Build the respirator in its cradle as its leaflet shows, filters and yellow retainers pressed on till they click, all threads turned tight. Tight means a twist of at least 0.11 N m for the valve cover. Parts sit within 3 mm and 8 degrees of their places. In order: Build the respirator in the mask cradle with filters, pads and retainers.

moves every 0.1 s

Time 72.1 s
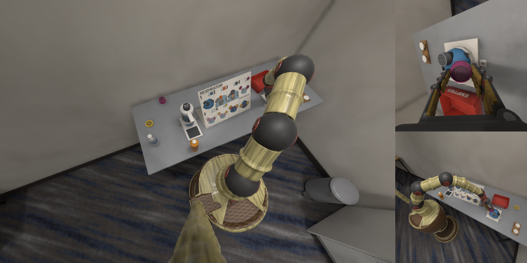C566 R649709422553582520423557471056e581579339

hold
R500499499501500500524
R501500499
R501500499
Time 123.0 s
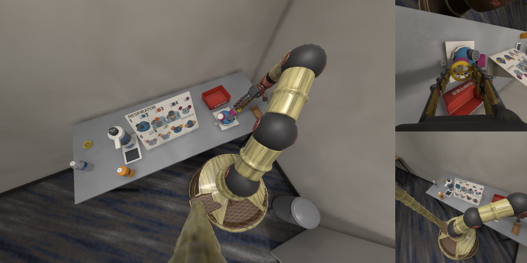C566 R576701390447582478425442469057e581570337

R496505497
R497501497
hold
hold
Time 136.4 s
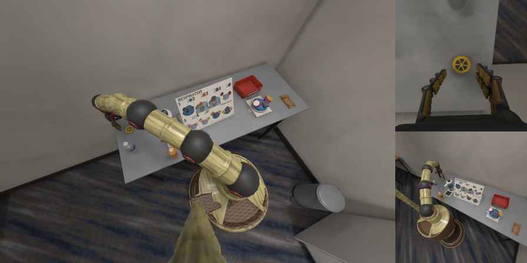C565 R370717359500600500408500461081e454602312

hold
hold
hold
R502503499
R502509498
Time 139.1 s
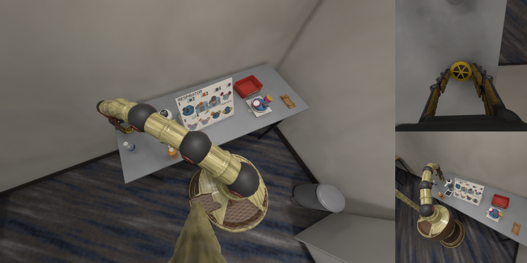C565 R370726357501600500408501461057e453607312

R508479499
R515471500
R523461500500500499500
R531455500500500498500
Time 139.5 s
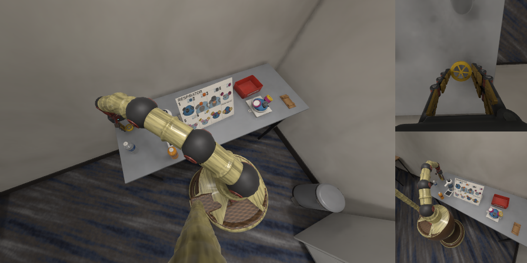C565 R376716357500600501408501460057e457595311

R538449501501500497500
R543445501501500497500
R547444501501500496500
R550445501501500495500
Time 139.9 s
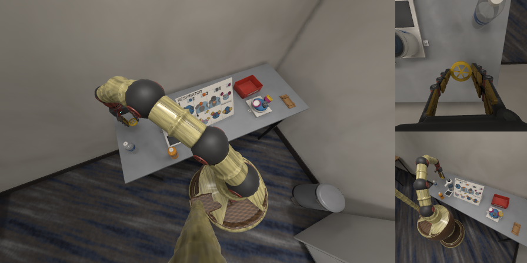C565 R392694358503600503408504460057e469572308

R552448502501500495500
R555450502501501494500
R559454502501501494500
R562458503501500494500
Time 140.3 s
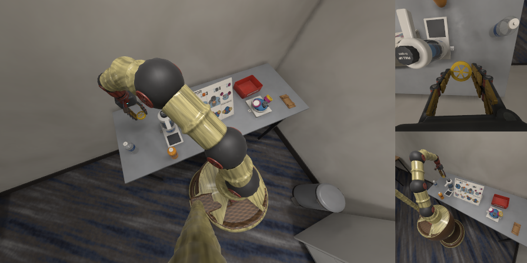C565 R414674359509599505408510461057e484554303

R565465504502500494500
R567471504502500494500
R570478505502501493500
R571483506502501493500
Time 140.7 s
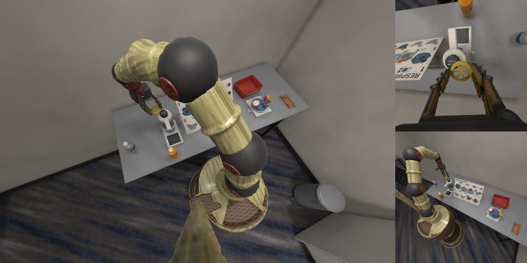C565 R441663362516598507409517462057e501541298

R572489507502500493500
R573493508502500493500
R573497510502500493500
R573500512502500493500
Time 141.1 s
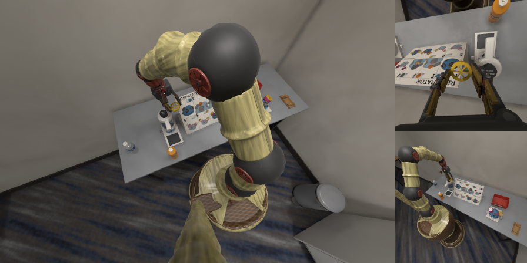C565 R470660366523597510411526462057e514535294

R573504513502501493500
R572505514503501493500
R571507515503500493500
R571509516503500493500e515499509
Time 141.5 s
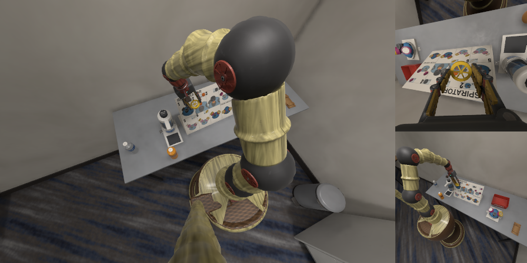C565 R499663372531594513413534464057e523533293

R571511518503500493500e513501512
R570512519503500494500e513504514
R570514519503500494500e513507516
R569514520503500494500e513508519
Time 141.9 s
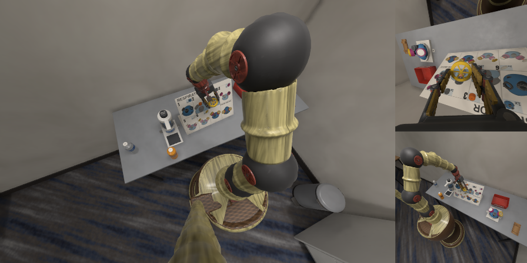C565 R527669380538591516416542465057e530534297

R569517519503500494500e513510523
R568518519503500494500
R568520520502500494500
R567521520502500494500
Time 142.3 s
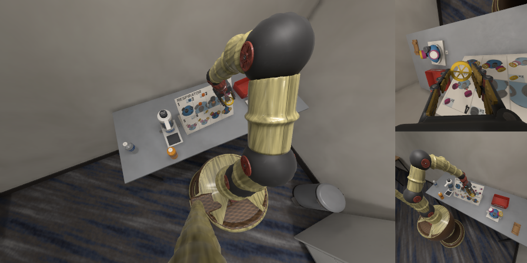C565 R555677388545588518419548467057e537538306

R567523519502500495500
R566524519503500495500
R566526519503500496500
R563526519502499496500
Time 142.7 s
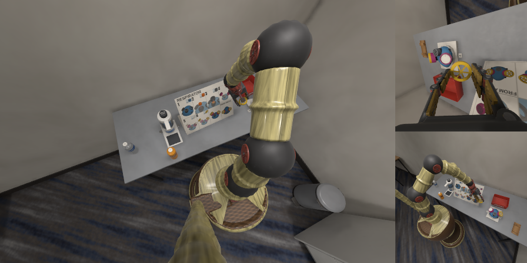C565 R582688396550585520422553468057e546546317

R557524517502499497500
R550522514502500497500
R540519511
R530516508501500498500
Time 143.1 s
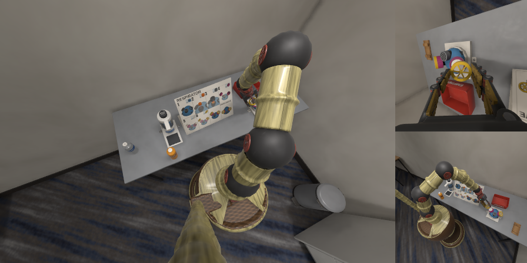C565 R602698402552583521423556469057e556556326

R520511506
R511508503
R505505502
R502502500
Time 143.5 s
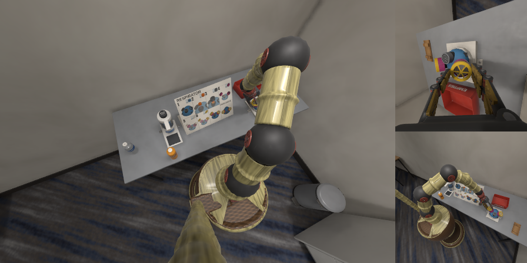C565 R608702404553582521424557469057e559560329

hold
hold
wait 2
R499499499
R498499499
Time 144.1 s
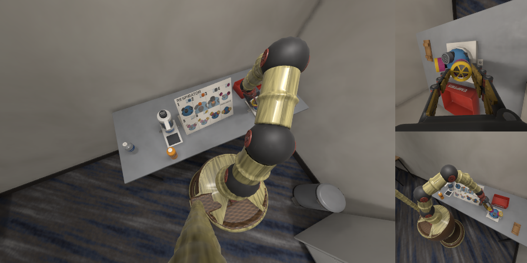C565 R608702405553582522424557469057e559560329

R497499499
hold
hold
hold
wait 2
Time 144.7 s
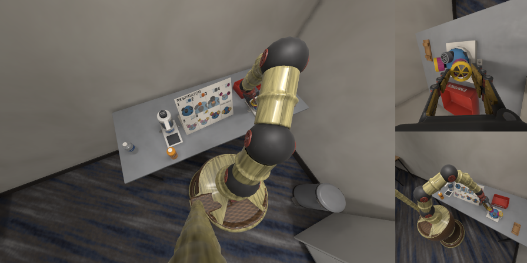C565 R608703405553582522424557469057e559560329

hold
R502501500501499500500
R504503501
R505504501
R504504501
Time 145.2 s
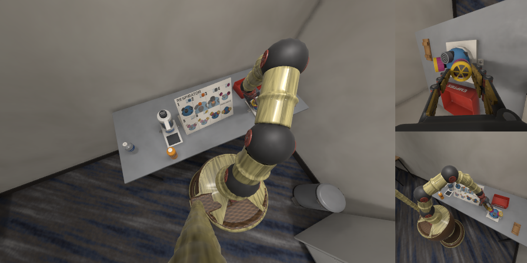C565 R609704406552582523424557469057e560562330

R503504500
R503504500
R504504500
R504505500
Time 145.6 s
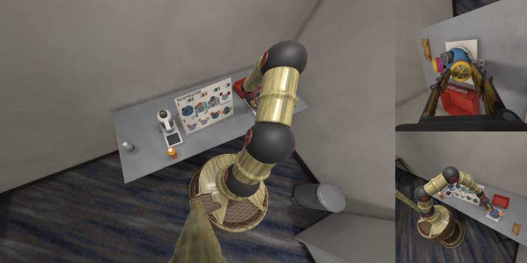C565 R611706406553582523424557469057e561563332

R506508501
R507510502500500500500
hold
hold
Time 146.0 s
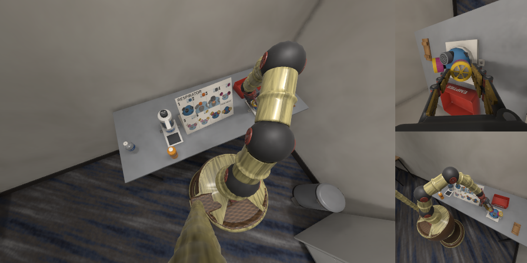C565 R612706408553582523425558469057e563564334

R507509502
hold
hold
R505506500
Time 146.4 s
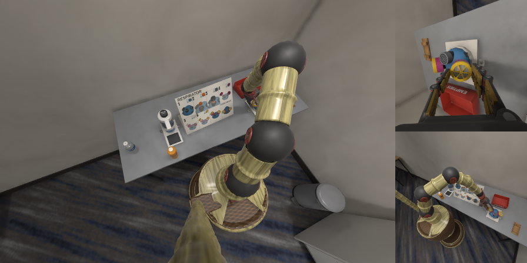C565 R612706408553582523424557468057e563564334

R503503499
R501500499
R500497498
R499495497
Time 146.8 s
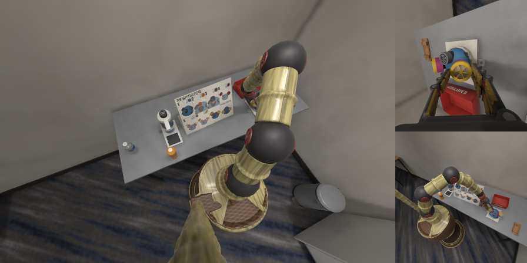C565 R610706406553582523424557468057e561564332

R499494497
hold
hold
R498497499
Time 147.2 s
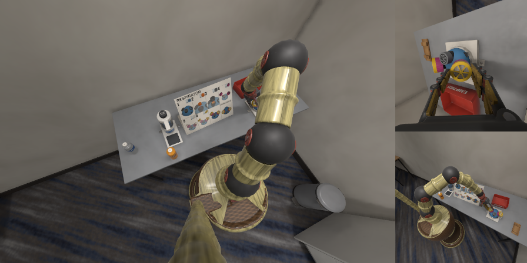C565 R610706406552582523424557469057e561563330

hold
hold
hold
R500499499500500500533
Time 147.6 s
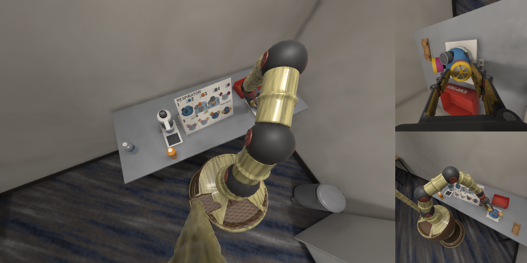C566 R610706406552582523424557469057e561563330

R501500499
R501500499501500499500
hold
hold
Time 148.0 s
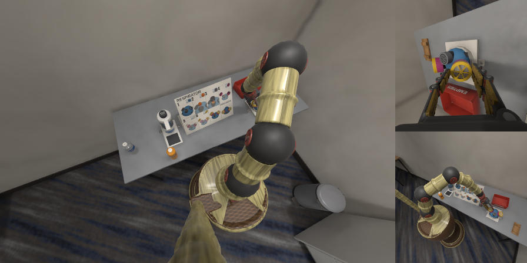C565 R610706406553582523424557469062e561563331

R499497499
R497495498
R495491497499500501500
R493484495498500504500
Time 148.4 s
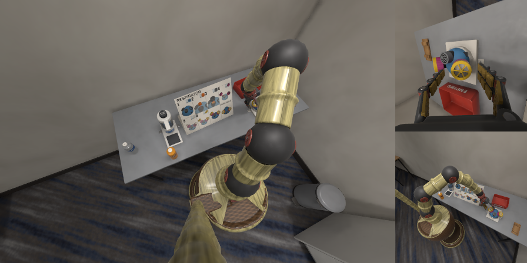C566 R609704405552583523424556468090e560562330

R491478495497500507500
R493477495495500512500
R496478496493500515500
R498479498492500517500
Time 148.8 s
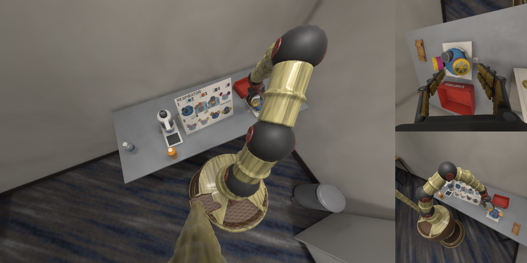C565 R607695404537592516416540465090e563553327

R499479499492499518500
R500477500491499520500
R501476501492499520500
R502477502493499518500
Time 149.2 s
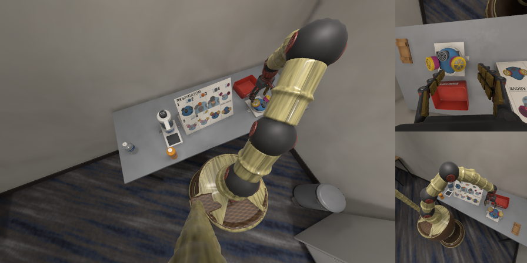C565 R608686404511599505409512460090e570549326

R503481501495499513500
R503485501497500508500
R502489500498500505500
hold
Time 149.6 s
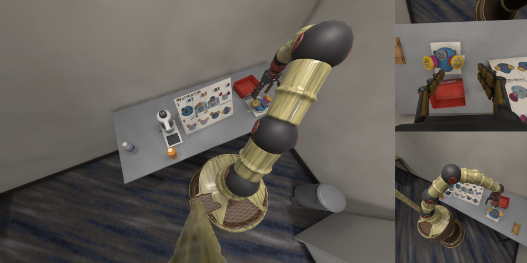C566 R609681405500600500409500460090e574550327

R500497498
hold
hold
hold
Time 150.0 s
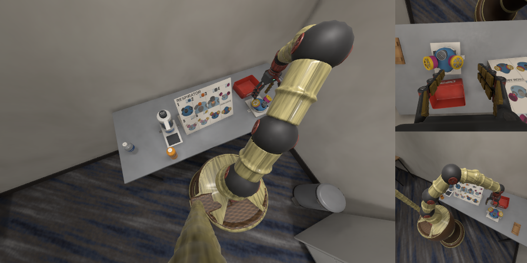C565 R609681405500600500408500460090e574550327

hold
hold
hold
hold
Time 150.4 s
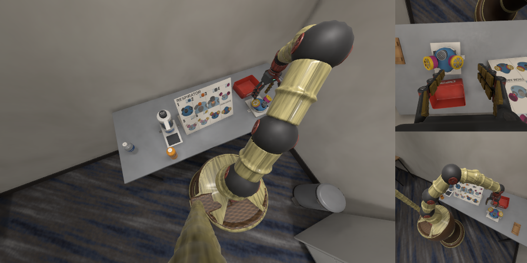C566 R609681405500600500408500460090e574550327

hold
hold
hold
hold
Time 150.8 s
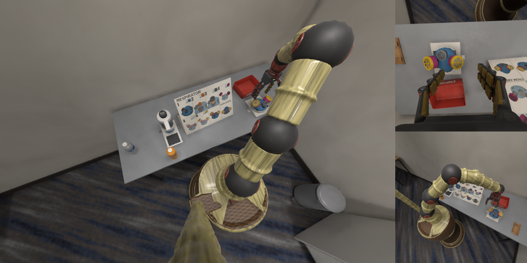C566 R609681405500600500408500460090e574550327

done
